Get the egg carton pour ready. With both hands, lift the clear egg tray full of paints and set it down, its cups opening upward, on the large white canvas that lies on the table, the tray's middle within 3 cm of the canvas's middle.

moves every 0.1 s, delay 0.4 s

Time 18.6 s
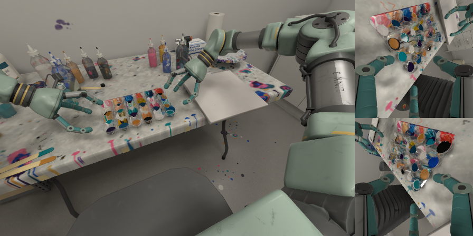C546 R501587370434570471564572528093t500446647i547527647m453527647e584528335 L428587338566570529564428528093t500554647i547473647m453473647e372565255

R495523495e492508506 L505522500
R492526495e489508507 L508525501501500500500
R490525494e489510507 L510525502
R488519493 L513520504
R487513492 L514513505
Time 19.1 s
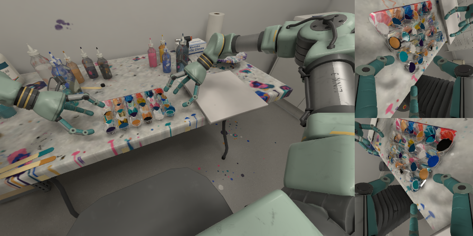C546 R501591369434569471564572528093t500446647i547527647m453527647e584529335 L428591338566570529564428528093t500554647i547473647m453473647e372567255

R488507494 L513506504
R490502495501500500500 L510502503
L506501501
hold
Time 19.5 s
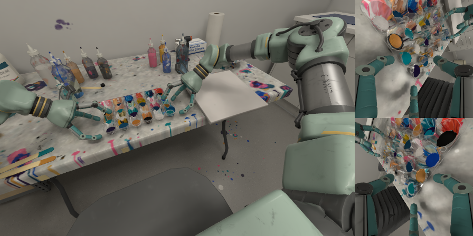C546 R497599367434569471563572528093t500446647i547527647m453527647e582531337 L432599339566569529564428528093t500554647i547473647m453473647e373572255

hold
R500499499
hold
Rt500504500i496498500m504498500 Lt500496500i497502500m503502500
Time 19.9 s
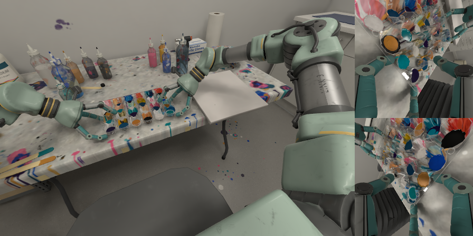C546 R494600366434569471563572528093t500446647i547527647m453527647e580531338 L435601340566569529564428528093t500554647i547473647m453473647e375574257

Rt500512500i490494500m510494500 Lt500488500i490506500m510506500
Rt500512500i490494500m510494500 Li490506500m510506500
Rt500503500i498499500m502499500 Lt500490500i494503500m510506500
Ri497498500m503498500 L500498499t500501499i497502499m503502499
Rt500501499i494497499m506496499 Lt500499499i494504499m506504499
R500498498m506496499
R500495498t500506500i491495499m509495499 L500495499m505503499
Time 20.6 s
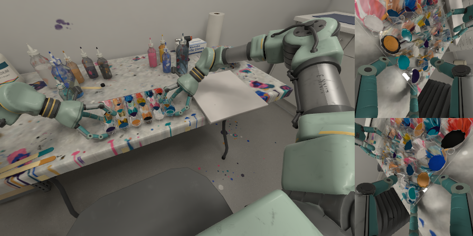C546 R494601366434569471563572528078t500455647i542524647m458524647e580531338 L435601340566569529564428528079t500546647i542476647m458476647e375574257

R500491498t500505500 L501491499
R500484499 L501484499
R500477499i494495499m506495499 L501477499
R500471499 L501471499t500498500
R499469498 L500469499
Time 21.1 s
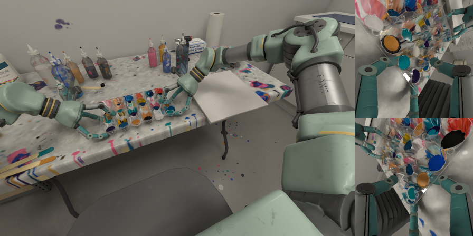C546 R494601366434569471563572528077t500454646i540524646m460523647e580531337 L435601340566569529564428528078t500546646i541476647m459477647e375573257

R499471498 L500471499
R499477499 L500477499
R500486499 L501485499
R500493499t500505499i495495499m504494499 Li495504499
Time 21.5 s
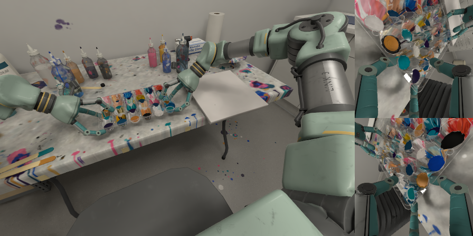C546 R494594366434569471563572528074t500455647i539523647m462523647e581528336 L435595340566569529564428528078t500546646i541476647m459477646e375570258

L501497499
hold
Lm505502500
hold
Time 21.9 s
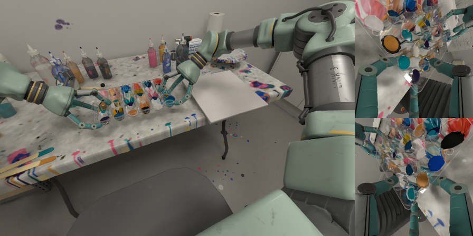C546 R494586366434569471563572528074t500455647i539523647m462523646e581524335 L435587340566569529564428528078t500546646i541476647m459477646e374566259

L501499499
R502498499 L502499500
R505498500 L506498501
R511498501 L511498503
R519499502500502500500 L519498505501501500500
R527499503501502500500 L526499508501502500500
R537499505501503500500 L535499512501503500500m505503500
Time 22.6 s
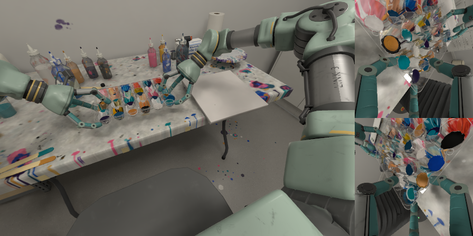C546 R494586366434569471563572528074t500455646i539523646m462523646e581524335 L435586340566569529564428528078t500545646i541476646m459476646e375565259

R544499507501503500500 L542499515501503501500i495505500
R552499509501504500500 L550498518502504501500
R557499509501505501500 L554498520502504501500
R561499509502505501500 L558498521502505500500i495505499
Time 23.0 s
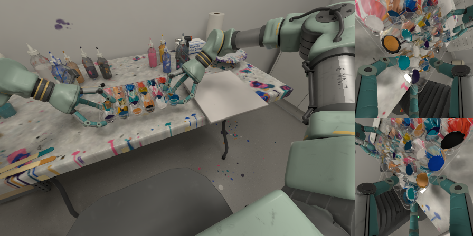C546 R501586367433569472564572528074t500455646i539523646m462523646e587524332 L442586343566569528564428526078t500545646i542476646m459476646e378566264

R562499509502505500500 L559499521502504500500
R562499510502505500500 L560499521502504500500
R562499510501505500500 L559498521502504501500
R561499510501505500500i496494499m503494499 L559498521502505501500
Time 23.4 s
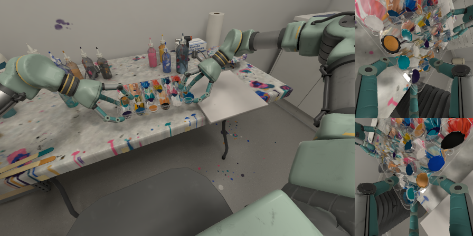C546 R518586371432569476564572525074t500456646i539523646m461523646e599527327 L458586349567570526566428523078t500545646i542476647m459476646e388565276

R561499510501505500500 L559498521502505501500
R561499510501505500500 L559498521502505500500
R562499510501505501500 L559498521502504500500
R561499510502504501500 L559498521502504501500
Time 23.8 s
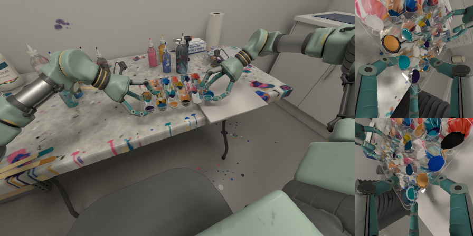C546 R537587374430569481565572523074t500456646i539523646m461523646e606530322 L475586356568569523567428519078t500545646i542476647m459476646e398564284

R560499509502504500500 L558498521502504501500
R556499508502504500500 L555497520502504501500
R552499507501504500500 L551498518502504500500
R544501506501504500500 L543500515502503500500
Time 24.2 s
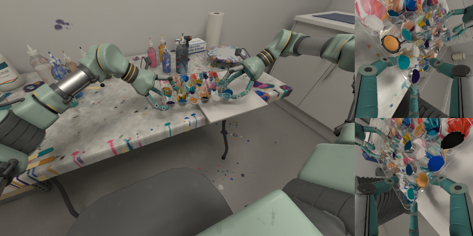C546 R560587379428568486566573520073t500455646i539522646m461522646e613534317 L497587364569570520569429513078t500545646i542476647m459476646e420561296

R536503505501503500500 L536502512502502500500
R525506504 L526506508
R517509502 L518509505501501500500i494504500
R509511500500501499500 L510511502
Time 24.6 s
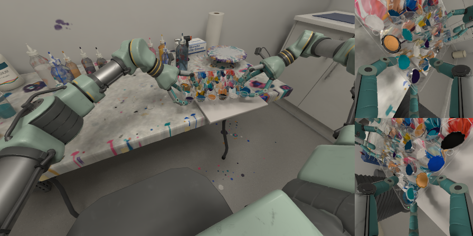C546 R579588383427568491566573518073t500455646i539522646m461522646e612537319 L516586371569570517570429509078t500545646i542476647m459476646e441556301

R504512499 L505512500
R501511498 L502511499501500500500i494504499
R499510497 L500510498
R498508497 L499508498
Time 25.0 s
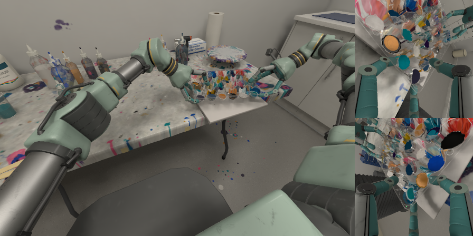C546 R588590385426567493566573517073t500455646i539522646m461522646e609540322 L524589374569570516570429507078t500545646i542476647m459476646e451556302

R498506497e495503504 L499506497
Re494502505
hold
L500499498i495503499m505504500
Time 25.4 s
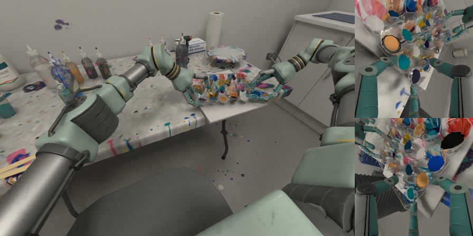C546 R590595385427568493566573516073t500455646i539522646m461522646e609543323 L526593375569570516570429506078t500545646i541476647m459476646e454558302

hold
hold
hold
hold
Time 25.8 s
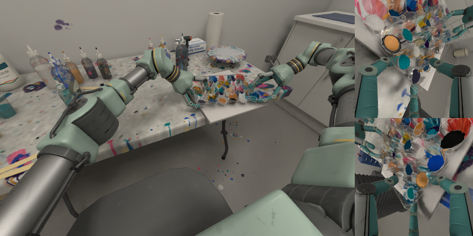C546 R590596385427568493566573516073t500455646i539521646m461522646e608543323 L525595375569570516570429506077t500545646i541477647m459476647e454559302

hold
hold
hold
hold
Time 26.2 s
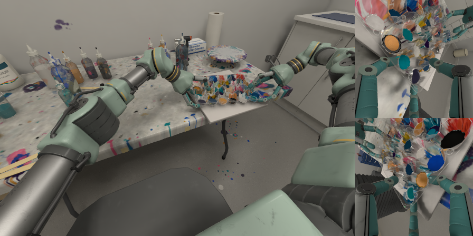C546 R590596385427568493566573516073t500455646i539521646m461522646e608543323 L526595375569570516570429506077t500545646i541477646m459476647e454559302

Rt500503500i498497500m502497500 Lt500499500i496502500m503502500
Rt500501500i499499500m500499500 Lt500499500i499500500m501501500
Rt500499500i501501500m499500500 Lt500501500i501499500m499500500
Rt500497500i502501500m498501500 Lt500503500i502499500m498499500
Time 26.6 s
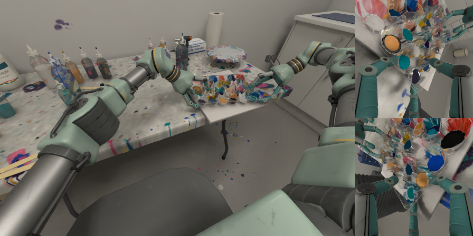C546 R590596385427568493566573516073t500455646i539521646m461522646e608543323 L526595375569570516570429506077t500545646i541477646m459476647e454559302

Rt500496500i503501500m496501500 Lt500505500i503499500m497499500
Rt500494500i505503500m495502500 Lt500507500i505498500m495498500
Rt500493500i507504500m492504500 Lt500507500i505497500m494497500
Rt500495500m492504500 Li503498500
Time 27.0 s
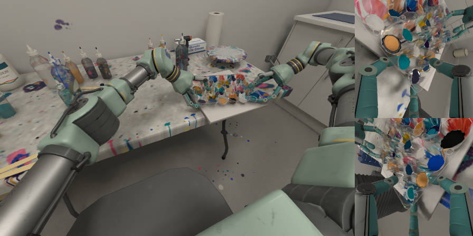C546 R590596385427568493566573516075t500454646i540523646m461523646e608543323 L526595375569570516570429506080t500546646i542475647m458475647e454559302

Rm495502500 Lt500502500m499500500
Ri501501500m499500500
Rm501499500 L498499497
R502498498e492503506 L495498496
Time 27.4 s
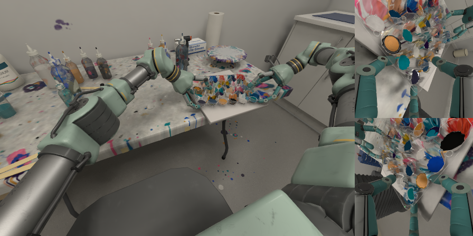C546 R590596385427568493566573516086t500448646i544525646m456526646e608543323 L526595375569570516570429506090t500552646i546474647m453473647e454559302

R507496498501500498500e491501508 L491496495500500501500m501500500
R513493499501500496500m501500500e487501509 L485492494500500502500
R517487499502501492500e490496508 L480487494500500503500
R520477499502501489500e491489506 L477477493499500504500
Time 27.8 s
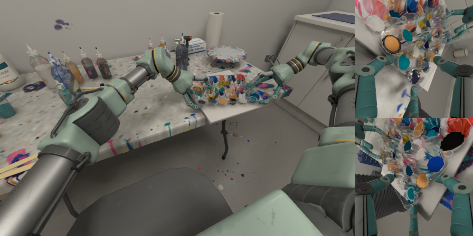C546 R590596385427568493566573516093t500446646i547527646m452528646e608543323 L526595375569570516570429506093t500554646i547473647m452473647e454559302

R521467499502501487500e492483502 L476468492499499505500
R520457498502501486500e493475499 L479457491499499506500
R517454496502501486500e494473497 L483453491499499506500
R512452495502501487500e493472498 L488452492499500505500
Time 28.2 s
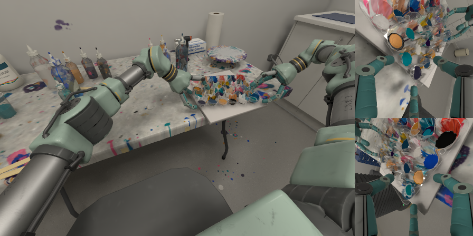C546 R595594386431572495570569517093t500446646i547527646m452527646e605540325 L521592374567572516572431506093t500554646i547473647m453473647e447557302

R509455495501501489500 L491454493499500504500
R506462495501501492500 L494462494
R503472496 L496472495500500502500
R500484496500500498500 L497484497
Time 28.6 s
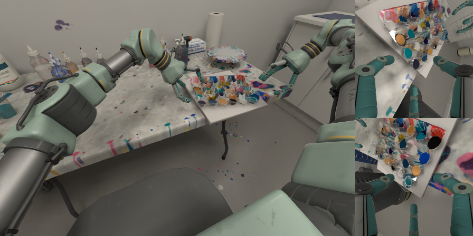C546 R602582386443582497581557517093t500446646i547527646m453527646e604531324 L514580372562577516576436508093t500554646i547473647m453473647e444546301

L499492497
hold
hold
hold
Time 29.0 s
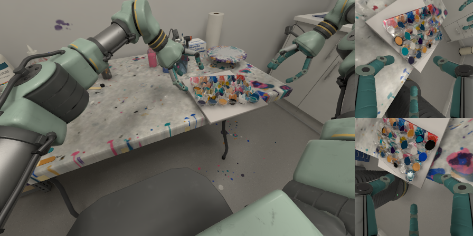C546 R605570386450587499585549517093t500446646i547527646m453527646e601527325 L512568371560579516578439508093t500554646i547473647m453473647e446538300

hold
hold
L498499497
hold
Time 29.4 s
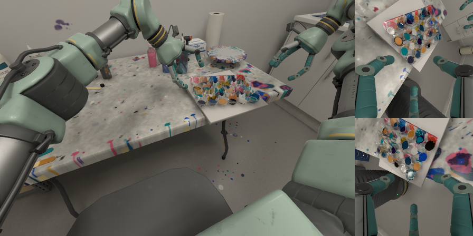C546 R605569386451587498586549517093t500446646i547527646m453527646e600527325 L512567371560579516579439508093t500554646i547473647m453473647e446538300

hold
L499499497
L499499497
hold
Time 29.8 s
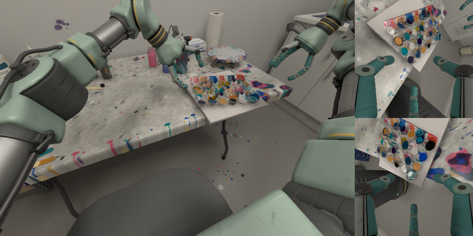C546 R605569386451587498586549517093t500446646i547527646m453527646e600527325 L512567371560579516579439508093t500554646i547473647m453473647e445538300

hold
hold
hold
hold
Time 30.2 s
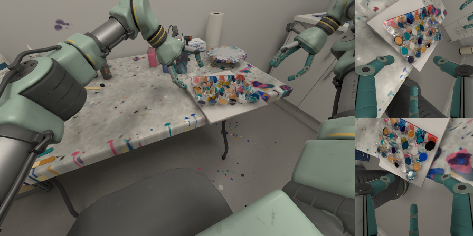C546 R605569386451587498586549517093t500446646i547527646m453527646e600527325 L512567371560579516579439508093t500554646i547473647m453473647e445538300

hold
hold
hold
hold
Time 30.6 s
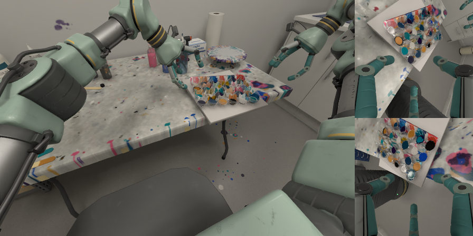C546 R605569386451587498586549517093t500446646i547527646m453527646e600527325 L511567371560579516579439508093t500554646i547473647m453473647e445538300

hold
hold
hold
hold
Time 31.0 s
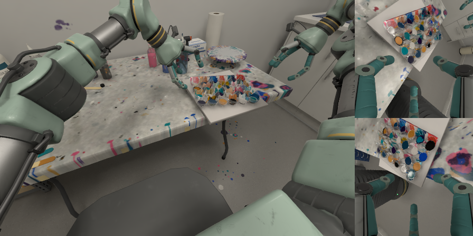C546 R605569386451587498586549517093t500446646i547527646m453527646e600527325 L511567371560579516579439508093t500554646i547473647m453473647e445538300

hold
hold
hold
hold
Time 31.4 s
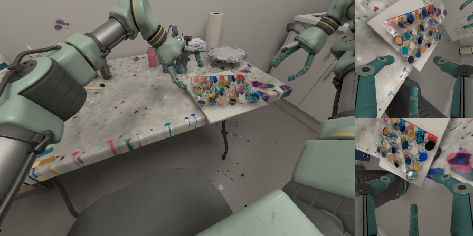C546 R605569386451587498586549517093t500446646i547527646m453527646e600527325 L511567371560579516579439508093t500554646i547473647m453473647e445538300

hold
hold
hold
hold
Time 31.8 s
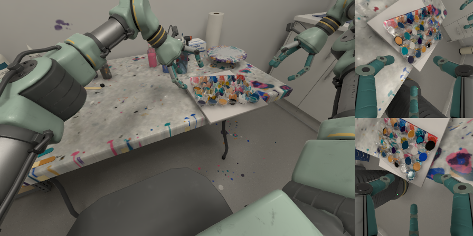C546 R605569386451587498586549517093t500446646i547527646m453527646e600527325 L511567371560579516579439508093t500554646i547473647m453473647e445538300

hold
hold
hold
hold
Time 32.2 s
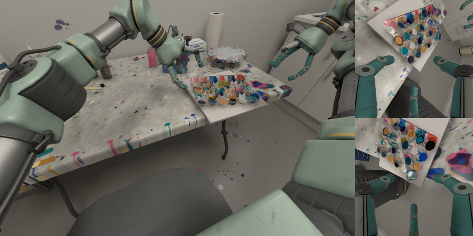C546 R605569386451587498586549517093t500446646i547527646m453527646e600527325 L511567371560579516579439508093t500554646i547473647m453473647e445538300

done
